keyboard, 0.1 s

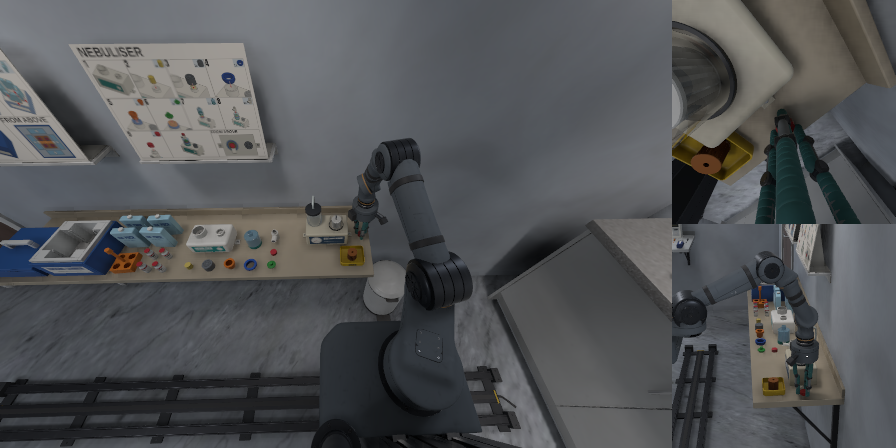R 113 820 587, 0 100 0, -4 0 100, 28. Camera 840, 0 79 61, 100 0 0

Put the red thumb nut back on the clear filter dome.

> r7 q1 x8
